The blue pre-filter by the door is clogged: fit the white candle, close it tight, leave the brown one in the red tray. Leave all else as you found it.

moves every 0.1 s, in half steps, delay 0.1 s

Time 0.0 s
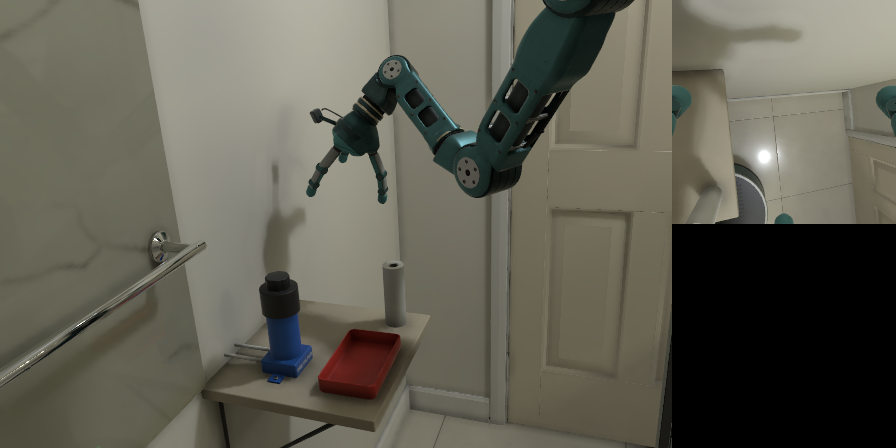C519 R500593562476590535583500556148t500416653i573542653m427542653e560575504

hold
R499500492500498500500t500506500i495497500m505497500
R495502478503494501500t500512500i490494500m510494500
R487504456505488502500t500511500i490494500m510494500
R481506432506482504500t500509500i491495500m509495500
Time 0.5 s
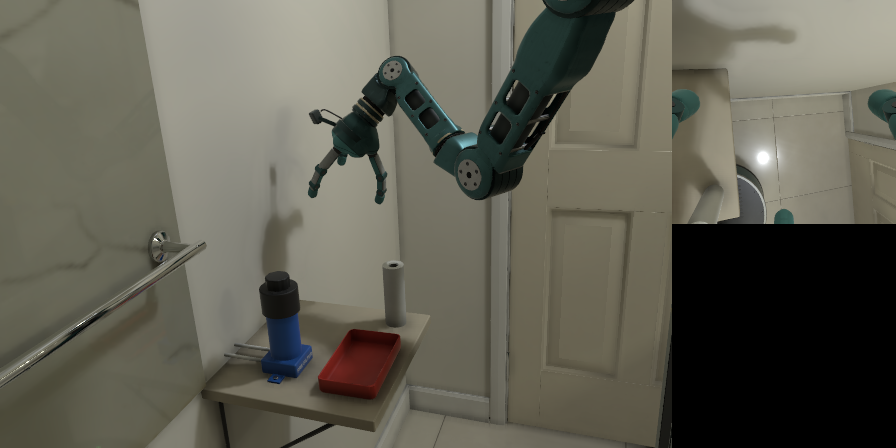C519 R499594559474590536581500559134t500424653i565538653m435538653e560576503

R473506409507474506500t500506500i491495500m509495500
R468508394509468505500t500505500i491495500m509495500
R466510384509464505500t500505500i491495500m509495500
R466510384506464504500t500507500i497498500m503498500
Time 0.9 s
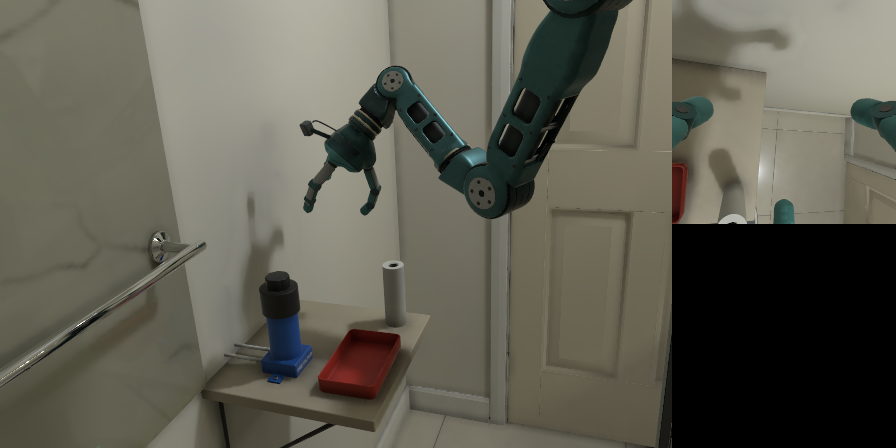C519 R493595540465587535568498573113t500433653i555532653m445532653e562581493

R466510384503462503500t500508500i497498500m503498500
R464510385503462503500t500508500i497498500m503498500
R464510385503460503500t500501500i493496500m507496500
R464508385503460501500t500512499i478487497m522487497
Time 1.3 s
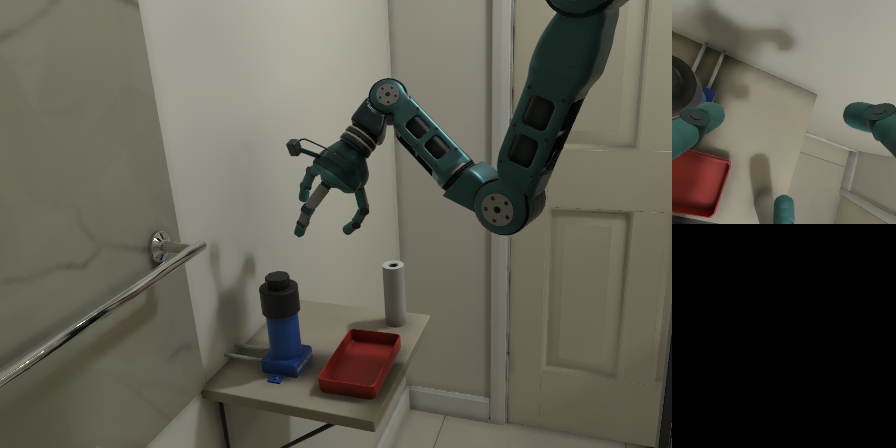C519 R485597515454585528547496588100t500442653i550529653m450529653e564584483

R467508392501462502500t500501500i499500500m501500500
R471508406500466500500t500507499i495497499m505497499
R479506428500472500500t500496500i511506501m489506501
R484504450498480501500
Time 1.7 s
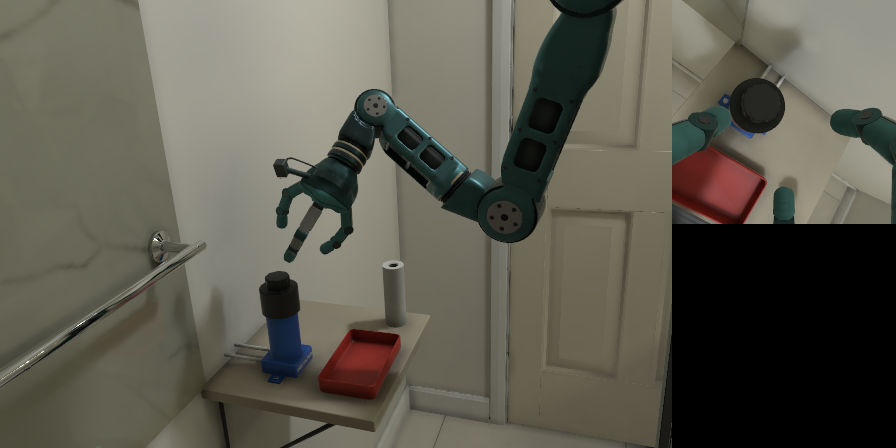C519 R479599494448584516522495597083t500447652i542524652m458524652e563585478

R492502473498490501500
R496500491
hold
R500500500
hold
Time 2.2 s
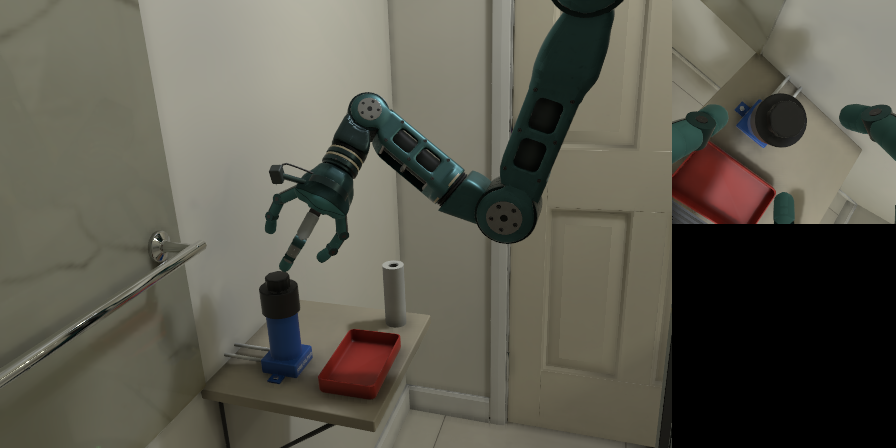C519 R477599489447584513516495599096t500444653i549528653m451528653e562585476

R498500501 B499500500
R495500502 B497500500
R489500505 B494500500
R485500507 B492500500
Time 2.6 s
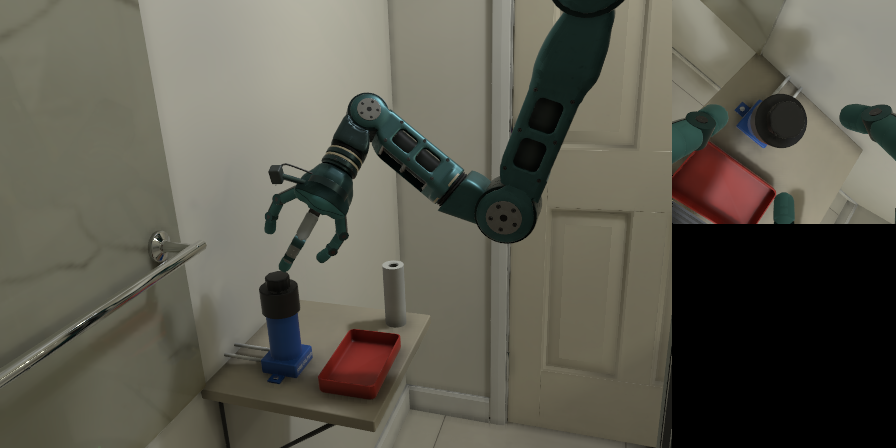C519 R477599489447584512516496599096t500444653i549528653m451528653e562584476

R482498508 B489500500
R478498510 B487500500
R474498511 B486500500
R473498512 B485500500
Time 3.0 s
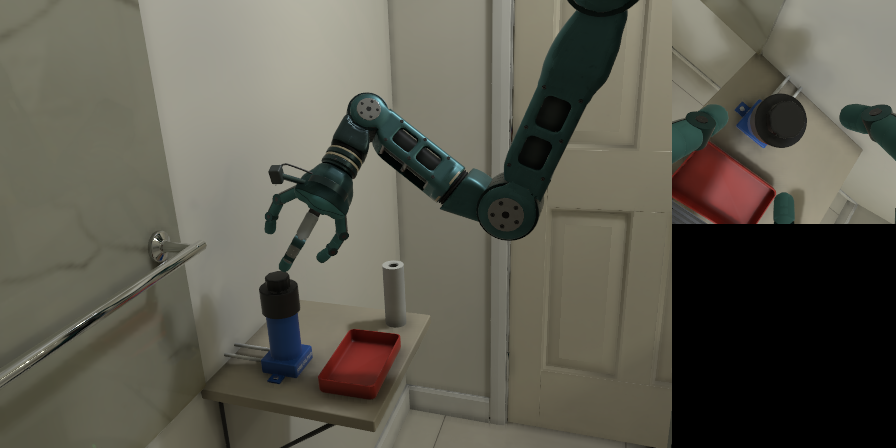C519 R477599489447584512516496599096t500444653i549528653m451528653e562583476

R470500511 B484500500
R472500510 B484500500
R474500510 B485500500
R476500511 B487500500
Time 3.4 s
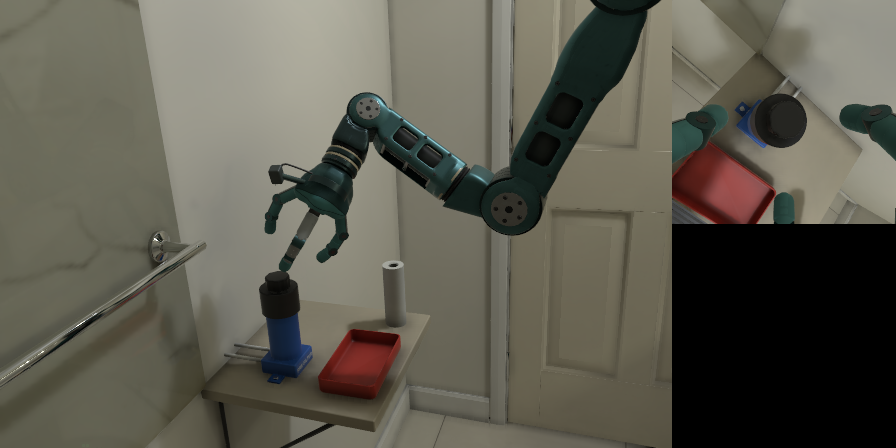C519 R477599489447584512516495599096t500444653i549528653m451528653e563581476

R478500510 B489500500
R482500508 B491500500
R487500506 B493500500
R493500503 B496500500
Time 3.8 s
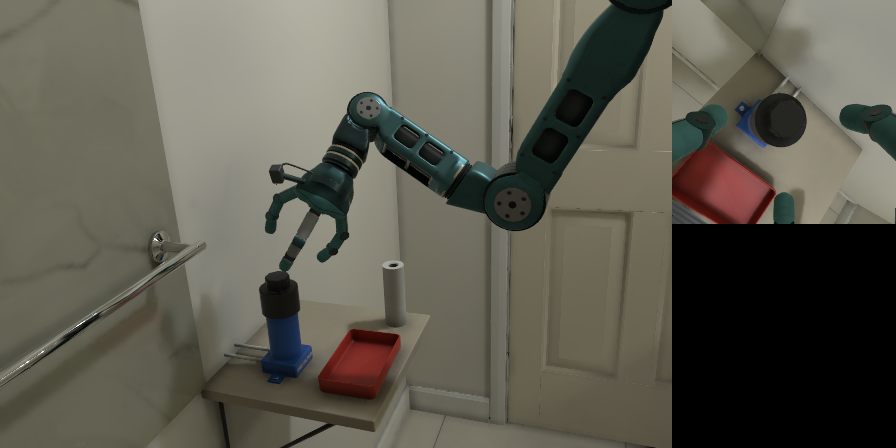C519 R477599489447584512516495599096t500444653i549528653m451528653e564579476

hold
hold
hold
R491510504494498487500
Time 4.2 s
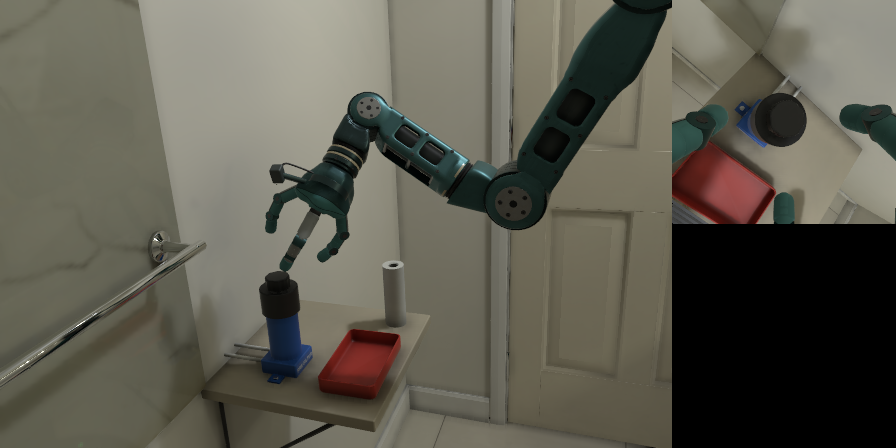C519 R477599489447584513516495599096t500444653i549528653m451528653e565579475

R482520508486496473500
R474530511485496461500
R472536510487496456500
R469538509490496454500
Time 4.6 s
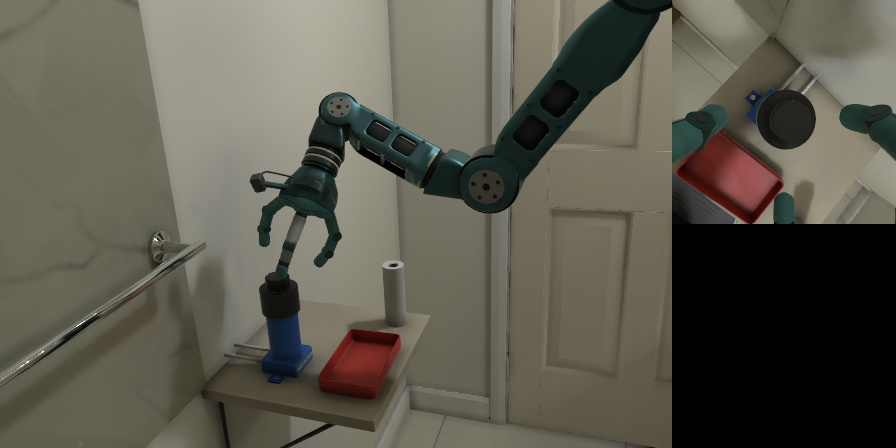C519 R474604490465594504514501599096t500444653i549528653m451528653e556573480

R472544506506498456500
R476554500527500457500
R482558495537500466500
R489556494536500477500
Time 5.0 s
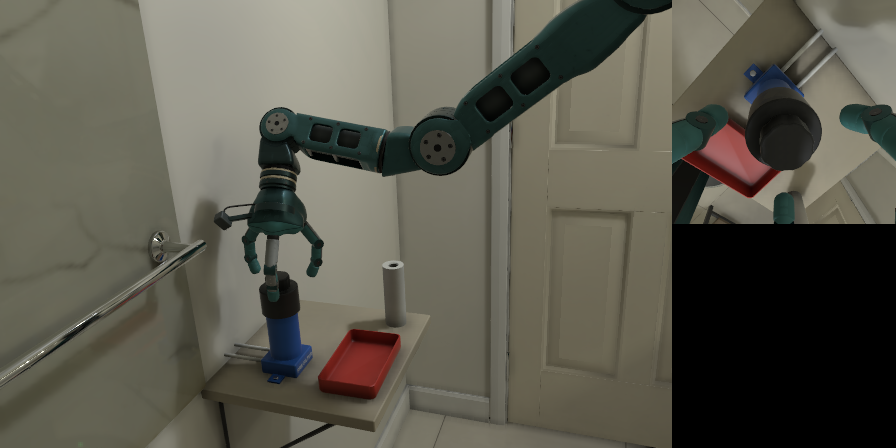C519 R469614492496599512512488599096t500444653i549528653m451528653e538557482

R497546497526498489500
R500532500514498496500
R501516502
R501508502
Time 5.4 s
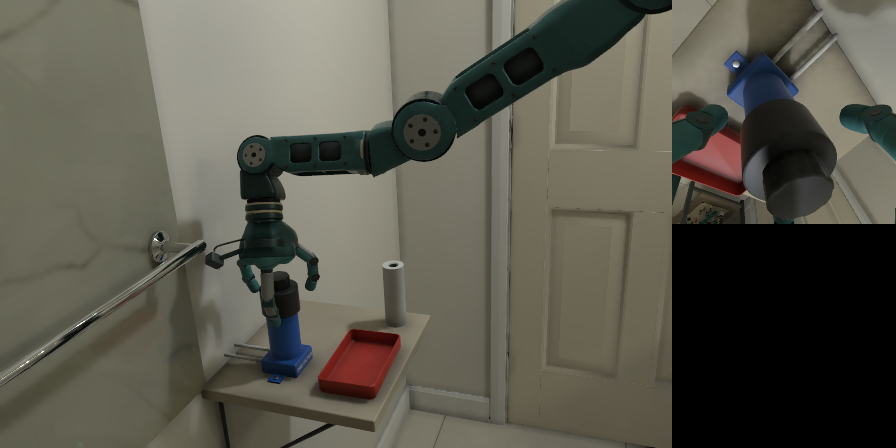C519 R468622492503596528509472596096t500444653i549528653m451528653e531550477

hold
hold
hold
hold
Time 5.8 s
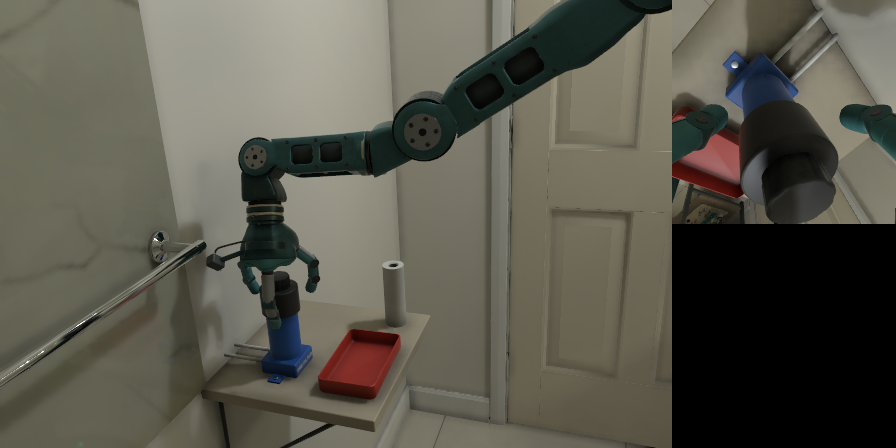C519 R468623492503596528509472596096t500444653i549528653m451528653e531550477

Rt500503500i498499500m502499500
Rt500508500i493496500m507496500
Rt500512500i490494500m510494500
Rt500512500i490494500m510494500
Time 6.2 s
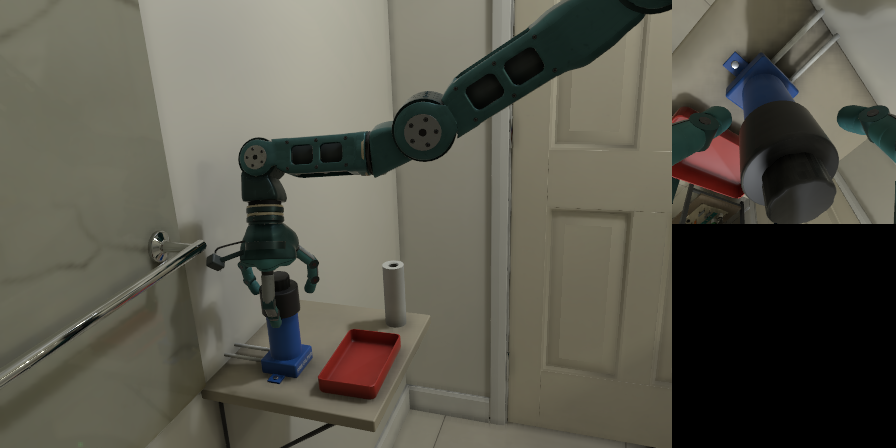C519 R468623492503596527509472596087t500449653i545526653m455526653e531550477

Rt500512500i490494500m510494500
Rt500507500
Rt500507498i490494497m510494497
Rt500518494i477487491m522487491
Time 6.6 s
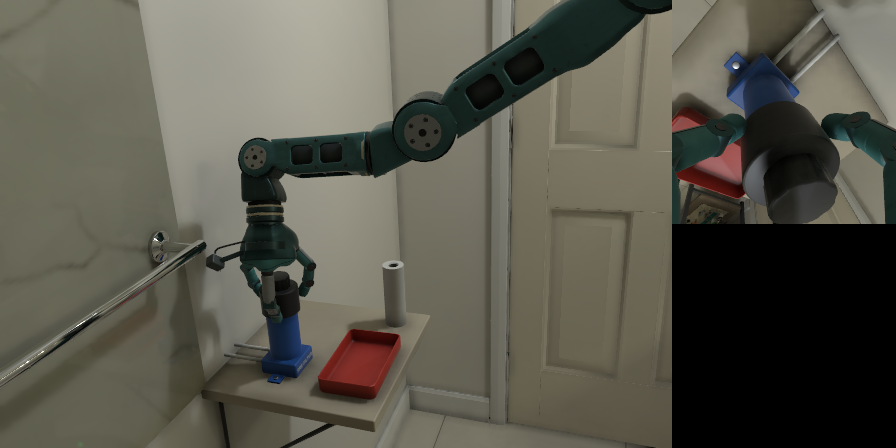C519 R468623491503596527509472596065t500459653i536521653m465520653e531550477

Rt500530488i464479482m535480482
Rt500532487i463478480m537479480
Rt500531488m536479481
hold
hold
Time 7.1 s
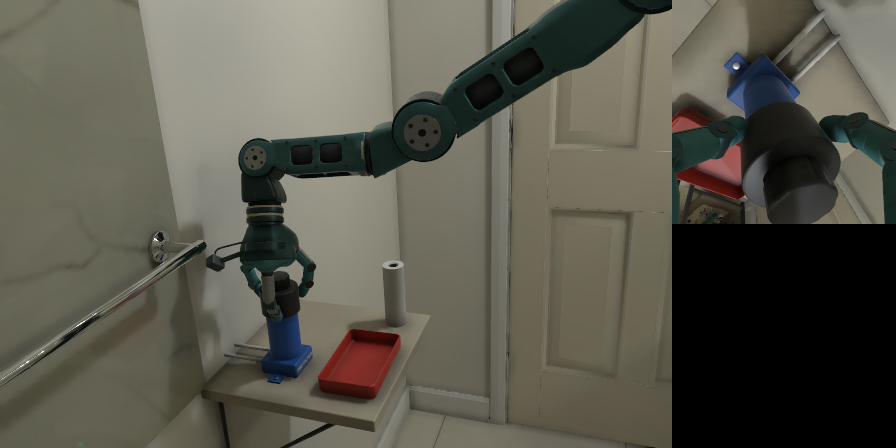C519 R468623491503596527509473596061t500461651i534519652m467519652e531550477

hold
R500498500502484499500
R503498501502464499500
R503496501501430502500
R503496503501404502500
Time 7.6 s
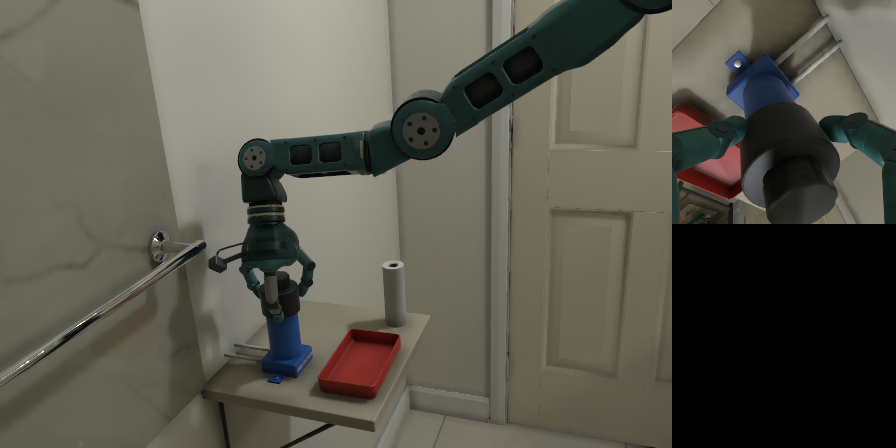C519 R468623492500596527499473596061t500461652i533519652m467519652e531550477

R503496503502388499500
R502496504502386499500
R502496504503386501500
R500496504503388501500
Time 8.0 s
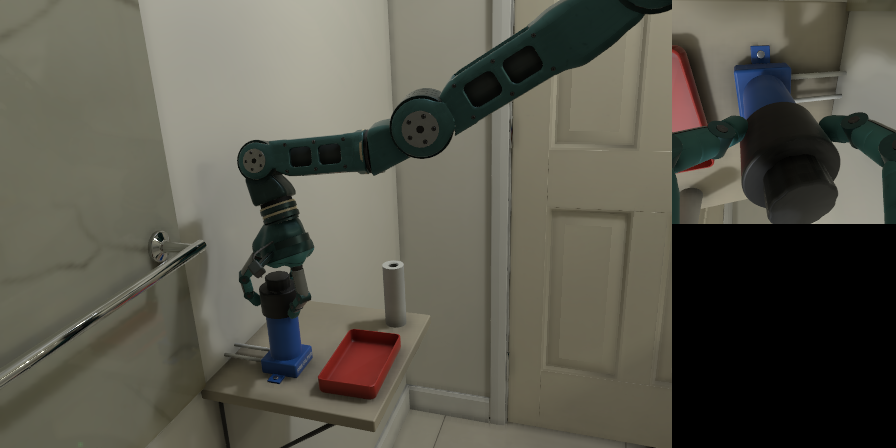C519 R468623492481596520434473571061t500461651i533519652m467519652e530549477

R498496505503386501500
R498496505501386502500
R497496503501386502500
R495496504501388502500
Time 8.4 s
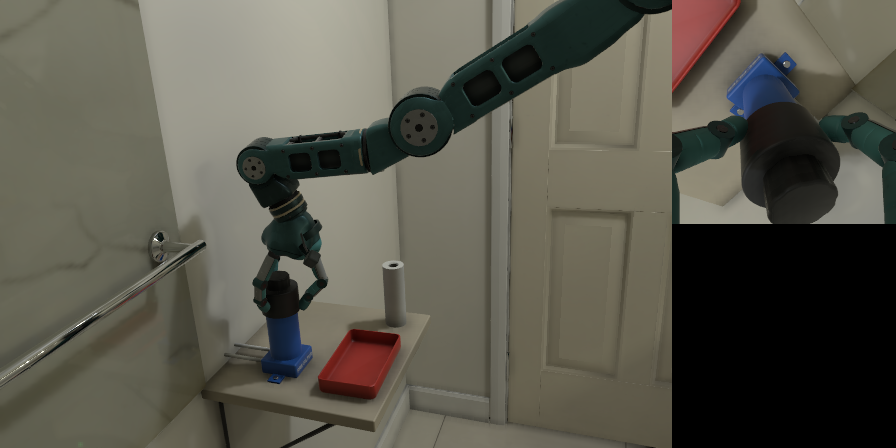C519 R468623492473596500404473501061t500461651i533519652m467519652e530549477

R495496502501386502500
R494496501501386502500
R494496501501386502500
R493496499499388503500
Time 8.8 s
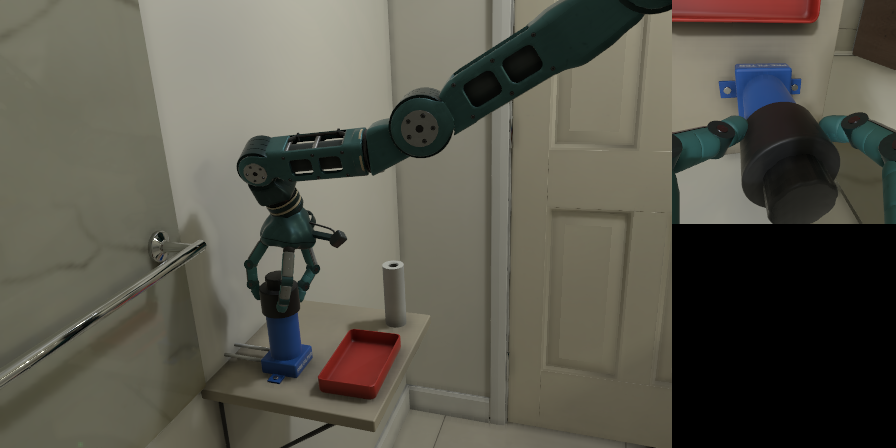C519 R468623492481596480432473432061t500461652i533519652m467519652e530549477

R495496498499388503500
R495496498499388503500
R494496496498386501500
R496496495498388501500
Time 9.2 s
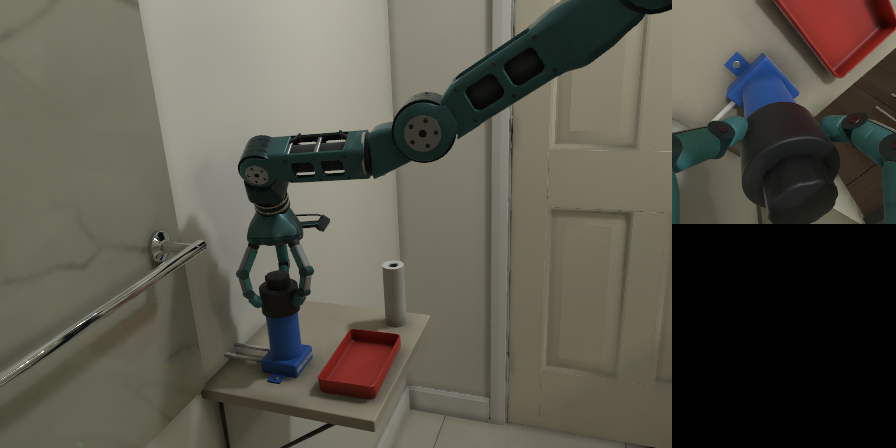C519 R468623492501596473502473404061t500461652i534519652m467519652e531551476

R498496495498388501500
R498496495498390501500
R498496495498404501500
R500496496498426501500
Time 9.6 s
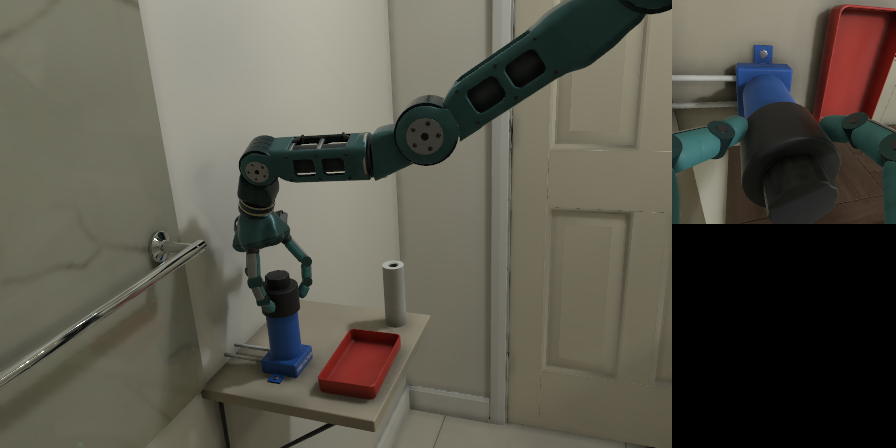C519 R468623492521596481571472435061t500461651i534519652m467519652e532552476

R500496496500458500500
hold
hold
hold
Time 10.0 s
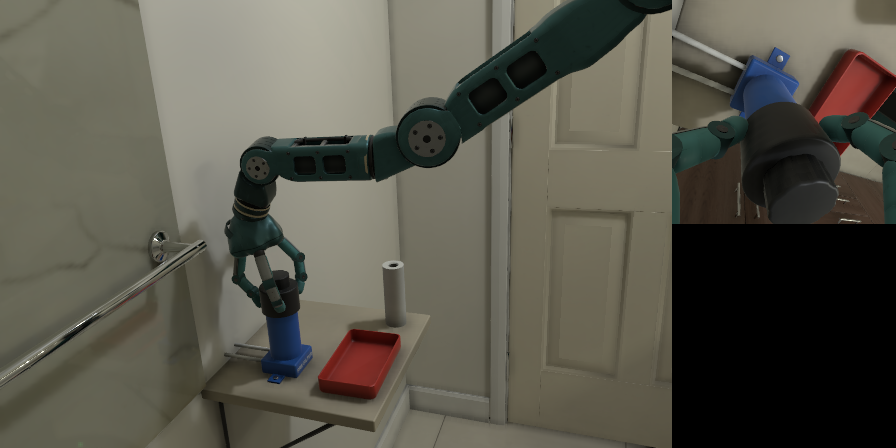C519 R467623492525596490589473463061t500461651i534519652m467519652e532552476

Rt500516496i480488493m519488493
R501496497499504498500t500501500i500500501m501500500
Rt500499500i501500500m499500500
R502498499499504498500t500499500i501500500m499501500
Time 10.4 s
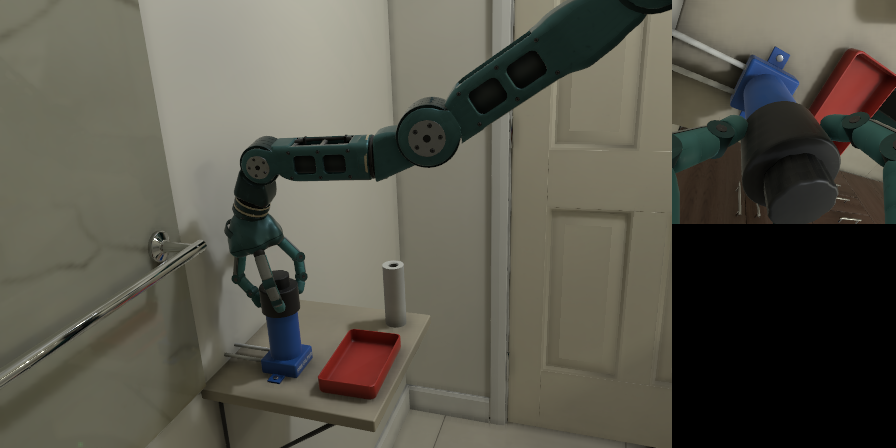C519 R467622492525596489589473463064t500460652i535520653m466520652e532552476

Rt500499499i501500499m499501499
R502500499500506500500t500498500m498501500
R501500502500514500500t500497500i502501500m497501500
R502500504500526500500i502501500
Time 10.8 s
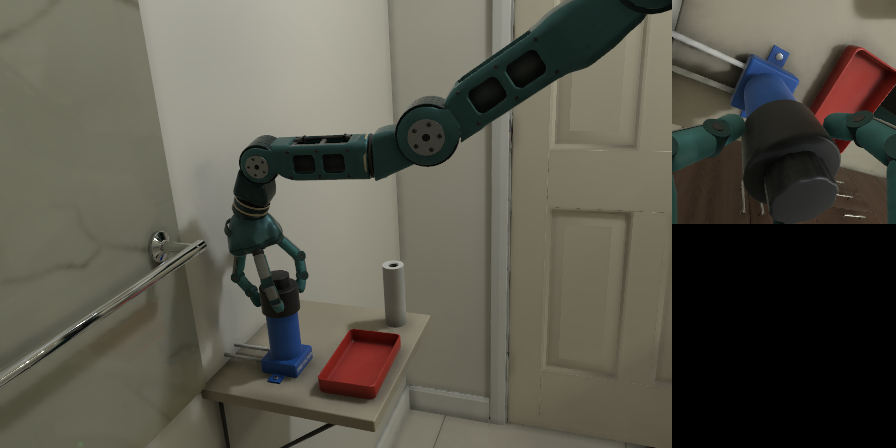C519 R467622492525596488587473460068t500458652i537522652m464521652e532552476

R502500504499560498500t500499500
R503500503500594500500m498501500
R503500503500610500500t500499500
R505502502500614500500
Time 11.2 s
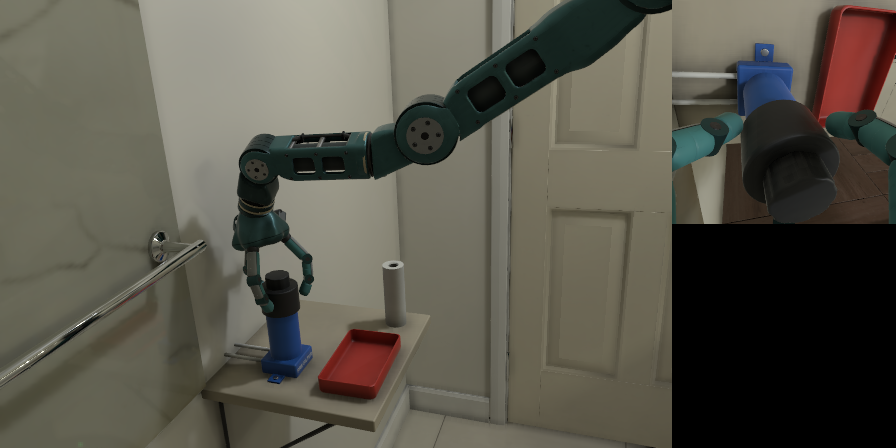C519 R467622492516596478558472424072t500456652i539522652m462522652e532551476

R503500503502616499500
R504500500502616499500
R504500498500614500500
R504500498500614500500
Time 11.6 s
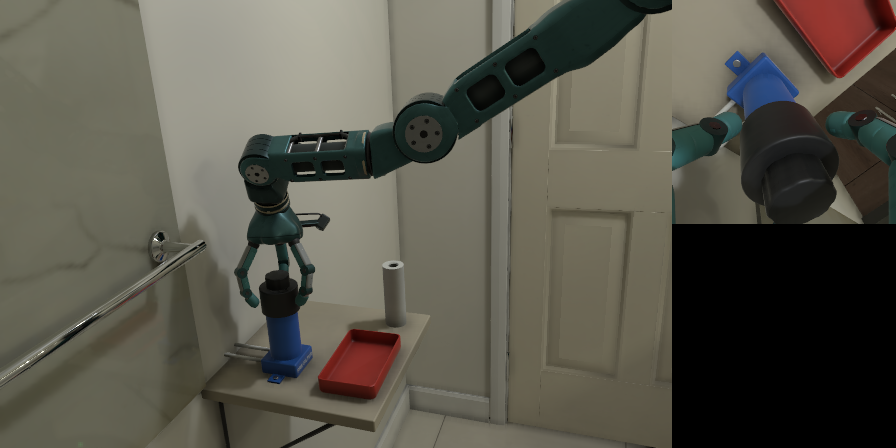C519 R468622492495596473484473405073t500455652i539522652m461522652e531551476

R504500498499614498500
R503500497499614498500
R503500497500614500500
R503498497500614500500
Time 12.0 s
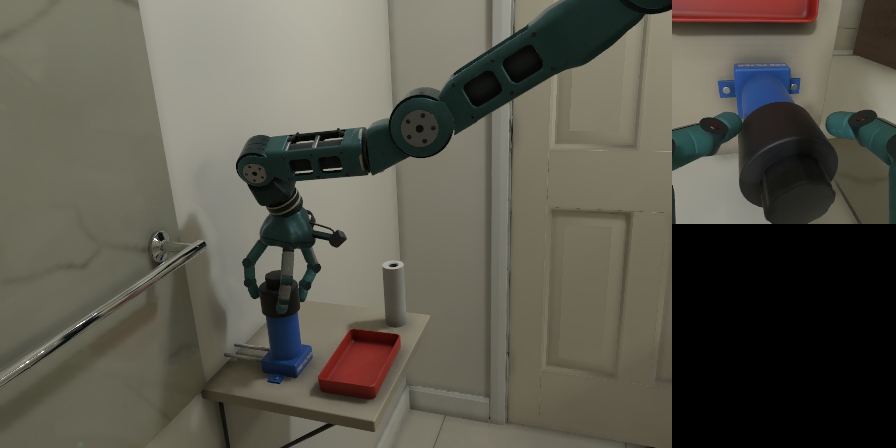C519 R468622492478596485420473447073t500455652i539522652m461522652e530549477

R503500497499614498500
R498500496499614498500
R498500496500614500500
R498500496500614500500
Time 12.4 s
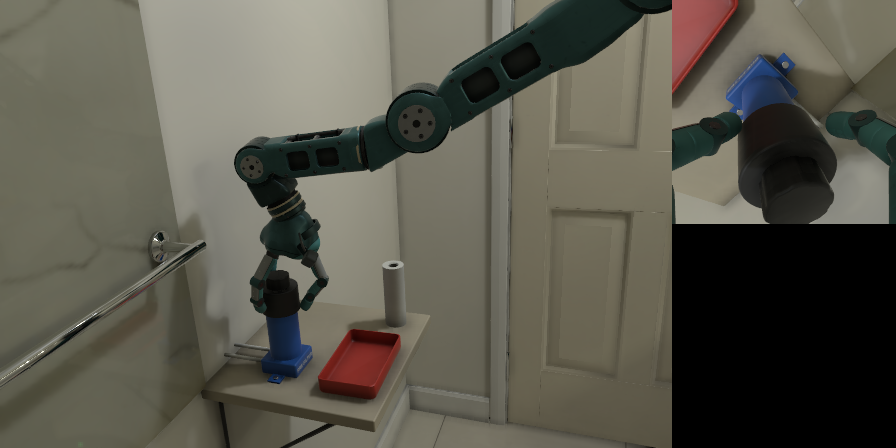C519 R468622491474596506406474522073t500455652i539522652m461522652e529547477

R499500498499614498500
R497500499498614501500
R496500500498614501500
R498500501498610501500
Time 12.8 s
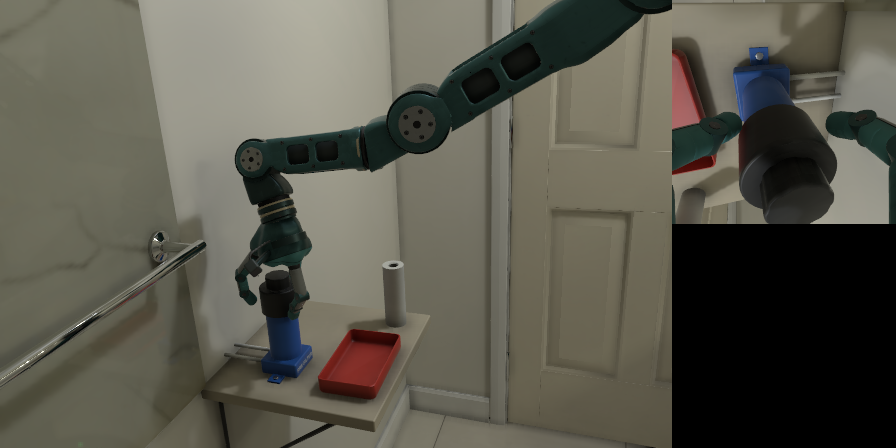C519 R468622491487596523451474583073t500455652i539522652m461522652e529547477

R496500502500596500500
R498502501500576500500
R497500499498544501500
R500500500
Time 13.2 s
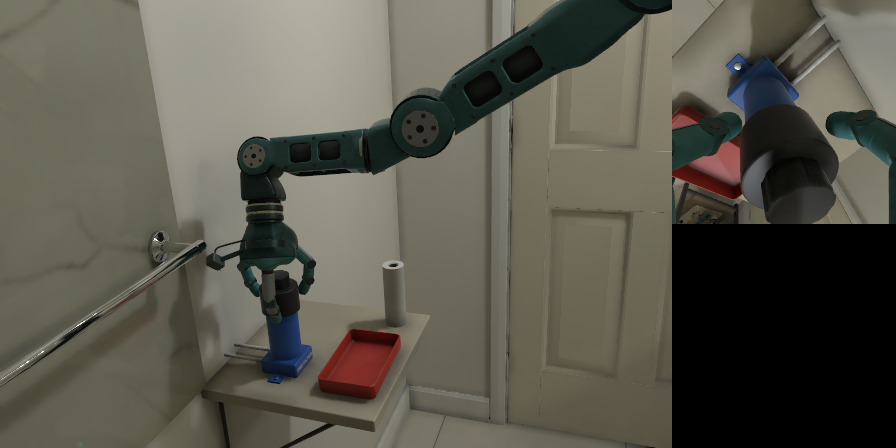C519 R467622491503597526510474596073t500455652i539522652m461522652e530549478

R501500502500502500500
hold
R500500500
Rt500502500i498499500m502499500
R500500500500498500500t500504500i496498500m504498500
